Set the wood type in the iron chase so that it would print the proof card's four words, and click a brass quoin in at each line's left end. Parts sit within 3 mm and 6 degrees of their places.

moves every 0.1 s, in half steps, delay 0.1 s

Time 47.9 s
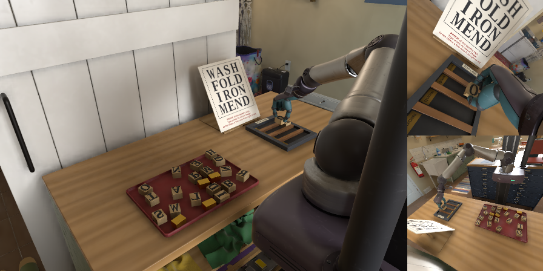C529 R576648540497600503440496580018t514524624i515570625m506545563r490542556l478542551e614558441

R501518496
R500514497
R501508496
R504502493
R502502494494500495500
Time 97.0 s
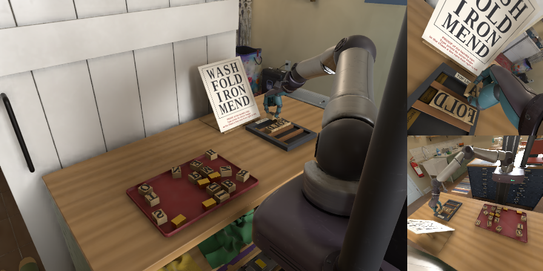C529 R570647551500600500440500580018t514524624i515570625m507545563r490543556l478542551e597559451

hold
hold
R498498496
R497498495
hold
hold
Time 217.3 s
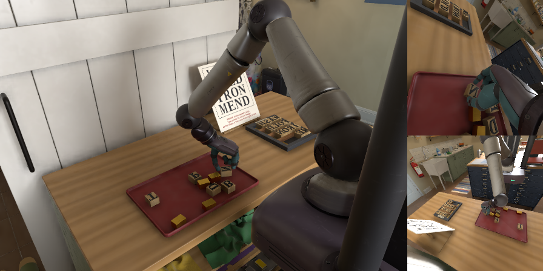C529 R514654465500600500599500512022t515521624i515573625m507544574r490540566l479539559e539534441

Rt500502500i500497500
Rt501507499i501492499m500500498r500500498l500500499
R501498498t501512497i501487497m500500497r500500497l501500497
R501488498t501513497i502487497m500500497
R501476498t501515497i502485497m500500497r500500497l501501497
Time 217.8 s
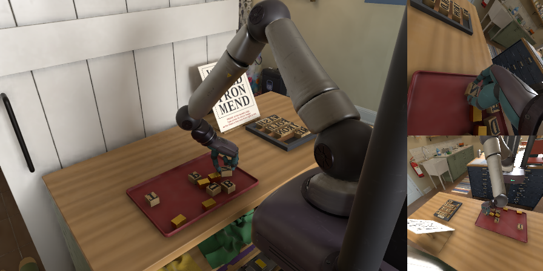C529 R514655465500600500599500512018t515525624i515571625m507544572r490540564l479539557e539535441

R501456498m500500497r500500497
R501444498m500500497l500500498
R503452500m500500497r500500497l500500498
hold
Rm500500497r500501497l500501498
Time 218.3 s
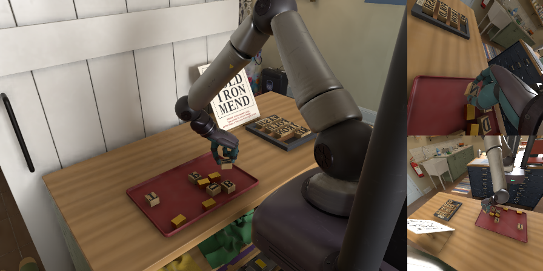C529 R514647465500600500599500512017t515525624i516571626m507544568r490540559l479540554e541529438

hold
Rm500500497l500501498
R501498498r499501499
hold
R504498501499498502500m500501499r500501499l500501499
R520492511499486502500
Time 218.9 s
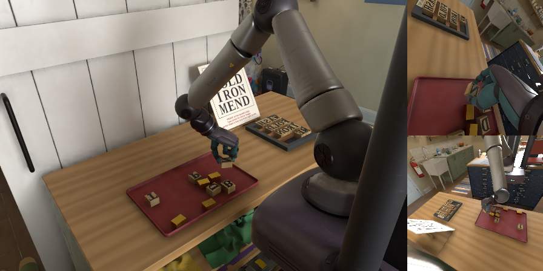C529 R514646465500600500599500512017t515525624i516571626m507544564r490541557l478541551e542529438

R538484526500470500500
R564476545500448500500r499501499
R586470560500432500500
R598470567500420500500
R602472571500416500500
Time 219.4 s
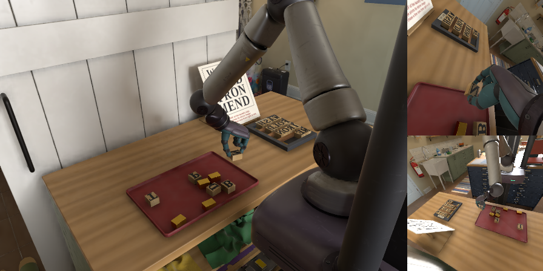C529 R522643471500600500594500535018t515525624i516571626m507545563r490542556l478542551e549523436

R602480571500416500500
R602486571501416498500
R604494569501414498500
R604496569501414498500
R604500569500414500500e589494482
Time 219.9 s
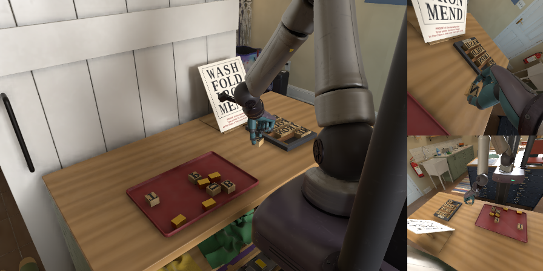C529 R545639487501600500552500585018t515525624i516570626m507545563r490543556l478542551e566514429

R604500569500414500500e596504490
R604506569500414500500e605518498
R604510569500414500500
R604518569500414500500
R604522569502416501500
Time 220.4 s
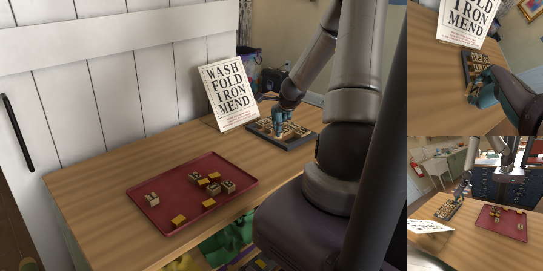C529 R566641502501600500494500600018t515525624i516570626m507545563r490543556l478542551e584515427

R597526564502424501500
R585526557502434501500
R568522543502448501500
R548516529502462501500
R529510516502478501500
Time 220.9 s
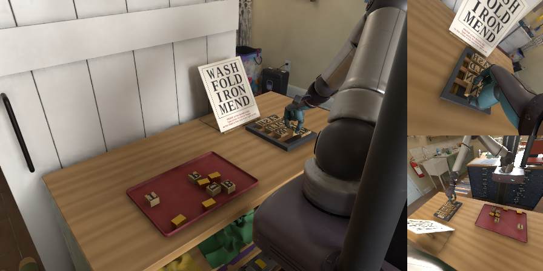C529 R583646514501600500448500585018t515525624i516570626m507545563r490543556l478542551e603528431

hold
hold
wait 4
R497496497
hold
hold
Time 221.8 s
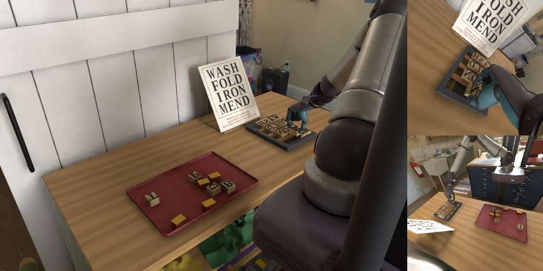C529 R586647516501600501442500582018t515525624i516570626m507545563r490543556l478542551e606532432

hold
Rt502514496r500501500
hold
hold
hold
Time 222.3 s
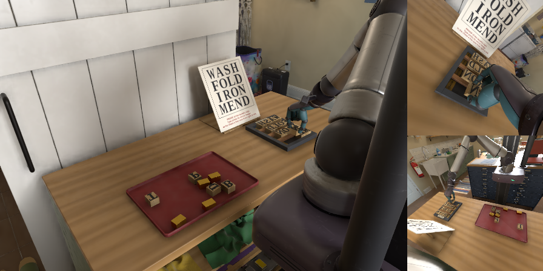C529 R585647516501600501442500582018t515525624i516571626m507545563r490543556l478542551e606532432

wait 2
R498504496506498505500
R499512494511496512500
R502520494514496514500e566542482
R502522494512498510500e559542484
R501518496508500506500e539530490
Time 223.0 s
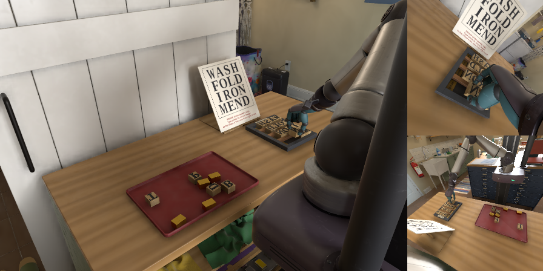C529 R585649516495600506441492580018t516525624i516571626m507545563r490543556l478542551e613536431

R501514496e523520493
R502508494e514512496
R504504493e504502498
R501502496494500495500e473488514
R497504500488500490500
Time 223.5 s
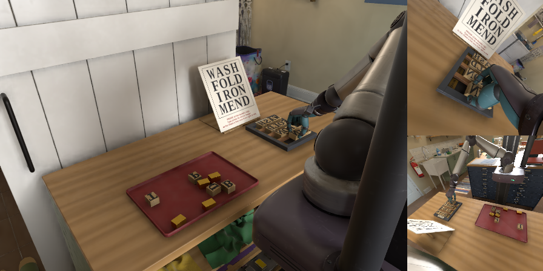C529 R586651515493599509441489580018t516525624i516571626m507545563r490543556l478542551e618540429

R496506505486500489500
R498508506489500491500
R503506505
R506504505497500497500t501510498i501489497
Rt500504499i500497499
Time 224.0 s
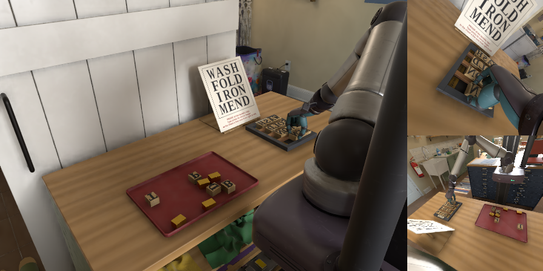C529 R586653516499600501441498581018t515525624i516570626m507545563r490543556l478542551e609537434

R503500503t500499500i500502500
Rt500497500i500504500
hold
hold
Rt500499500
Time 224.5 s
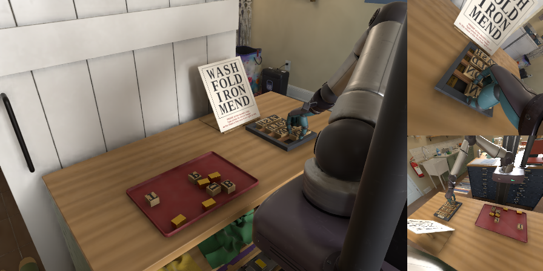C529 R586653516499600501441499581022t516522624i516572625m507545563r490543556l478542551e608538435

Ri500504501
Rt500499500
Ri500505501
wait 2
R498490499i499505500
R498478499i499506500
R498462499
R495454496500502500500
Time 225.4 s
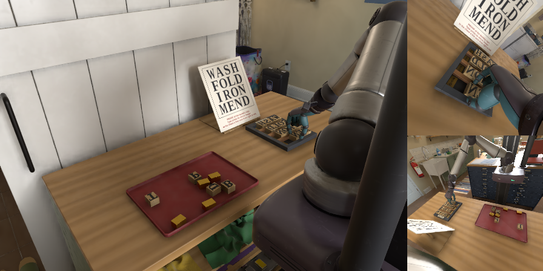C529 R587653516499600501441499581023t516521624i516573626m507545563r490543556l478542551e608537435

R478456479500510500500i500499500m500499503r500499502l500499501
R456462459500522500500t500499500i500497500m500499506r501496504l501497503
R426466432500536500500i500496499r500499505l500499504
R403466410500548500500t500498500m500500506r500499503l500499503
R389472396498556499500i500499500m500500505r500501505l501499506
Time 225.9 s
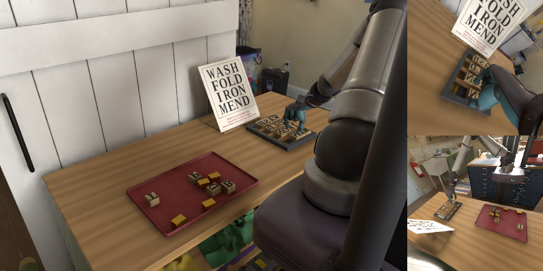C529 R581644512499600501449499586024t515520624i515575626m507544568r490540559l478540553e604528430

R382480388498560499500m500500504e458446466
R380492387498562499500
R382500386500562497500m499500501r500500502
R383504387500562497500
R382504388500562497500m500500501r500499501e417498535
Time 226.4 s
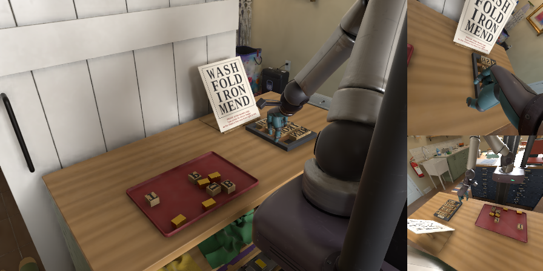C529 R556641491499600500489499599025t515519624i515574626m506544573r490541565l479539559e596517424

R381504390498562499500e405508547
R381506390498562499500e395520553
R381508390500562500500e381530558
R379512389500562500500e371542557
R379520391500560500500e361554557
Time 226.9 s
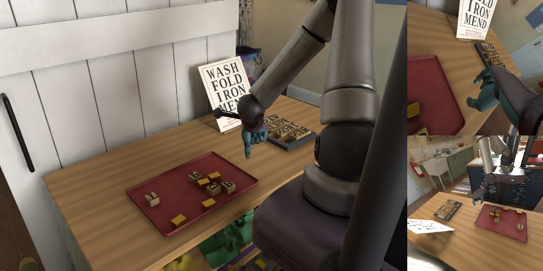C529 R532642468500600500532500595025t515519624i515574626m506544574r490540566l479539559e577519433

R381528393498560499500e355566552
R393534403498554499500e362572542
R407534414498548499500
R429530435498536499500
R450522454500526500500
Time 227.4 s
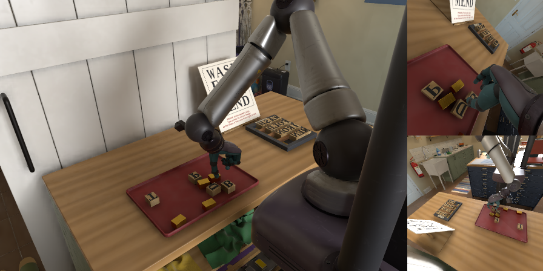C529 R511647449500600500565500576025t515519624i515574626m506544574r490540566l479539559e550531442

R470514473
R487506487
R497502495499502502500
R501500498
hold
